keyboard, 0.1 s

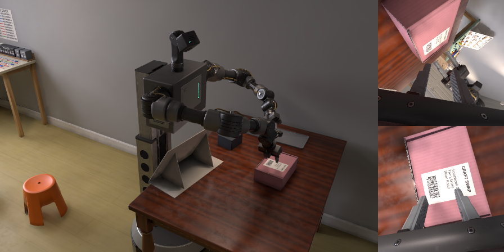R 445 1052 1502, 29 88 37, 81 -1 -59, 50. L 480 1008 1677, -4 41 -91, 45 -81 -38, 37. Base. Camera 1184, 0 50 87, 100 -1 0

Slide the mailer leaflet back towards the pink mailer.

R> a7 r11 s17 z40 L> a17 r12 s10 i3 e1 j3 z13
